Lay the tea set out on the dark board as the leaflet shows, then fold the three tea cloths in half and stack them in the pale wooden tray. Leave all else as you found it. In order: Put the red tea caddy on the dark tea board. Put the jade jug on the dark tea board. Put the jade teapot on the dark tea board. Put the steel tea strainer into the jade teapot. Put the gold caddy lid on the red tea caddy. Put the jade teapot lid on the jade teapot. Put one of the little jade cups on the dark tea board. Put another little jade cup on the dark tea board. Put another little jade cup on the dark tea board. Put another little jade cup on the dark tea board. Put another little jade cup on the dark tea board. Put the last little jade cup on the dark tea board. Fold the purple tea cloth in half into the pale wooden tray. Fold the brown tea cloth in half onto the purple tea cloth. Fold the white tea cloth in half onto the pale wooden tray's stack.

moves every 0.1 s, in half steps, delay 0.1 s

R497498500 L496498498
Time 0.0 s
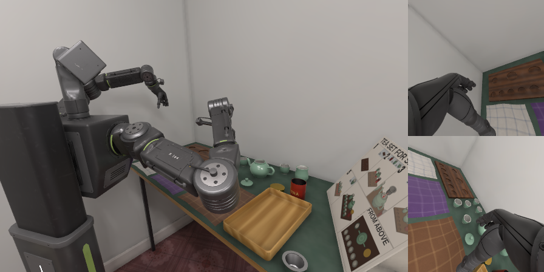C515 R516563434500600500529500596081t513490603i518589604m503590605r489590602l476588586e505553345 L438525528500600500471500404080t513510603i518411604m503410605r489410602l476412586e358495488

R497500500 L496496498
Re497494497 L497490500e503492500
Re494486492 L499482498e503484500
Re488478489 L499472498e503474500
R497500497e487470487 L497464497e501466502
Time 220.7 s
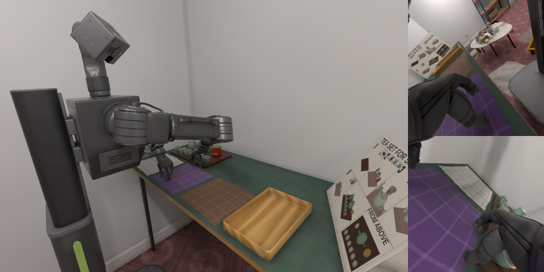C515 R482611503500600500434500575049t513508605i520570605m506570605r492534556l482533550e512540419 L444611470500600500434500575049t513492605i520430606m505429605r492466555l482467550e378531528

R500514497 L500514497
R500514497 L500514497
R500514497 L500514497
R500510497 L500512497
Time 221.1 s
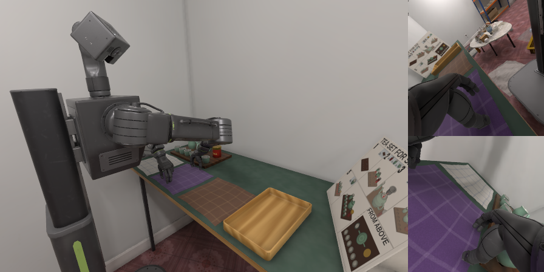C515 R482613502500600500434500575049t513508605i520570605m506570605r492534556l482533550e512542419 L444613470500600500434500575049t513492605i520430606m505429605r492466555l482467550e379533528

R500508497 L502508499502500499500
R500506497 L502506499
R499504498e497502505 L500504497
R499504498e497500505 L500506497
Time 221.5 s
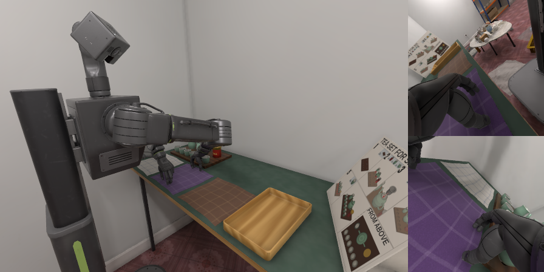C515 R483615502500600500434500575049t513508605i520570605m506570605r492534556l482533550e511543419 L444615470500600500434500575049t513492605i520430606m505429605r492466555l482467550e380534528

R500504497
R500504497 L499504498
R500504497 L497504497
R500504497 L497506497
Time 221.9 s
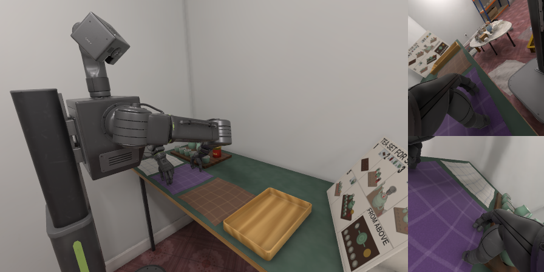C515 R483616503500600500434500575049t513508605i520570605m506570605r492534556l482533550e511543419 L444616470500600500434500575049t513492605i520430606m505429605r492466555l482467550e380534528

R500504497 L500506497
R500498497 L500498497
Li501499500
Rm499501501
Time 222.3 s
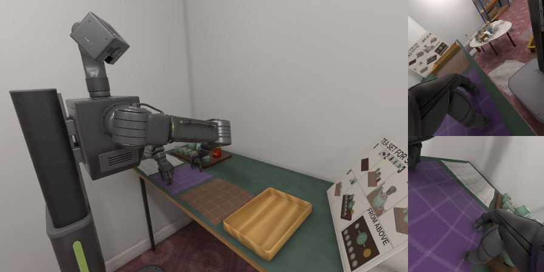C515 R483616503500600500434500575049t512508605i520570605m506570605r492534556l482533550e511543419 L444616470500600500434500575050t513492605i519430606m505430605r492466555l482467550e380535528

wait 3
Rm500501500
R499502498 L499502498
L500504497
R500504497m500501500 L500506497
R500504497
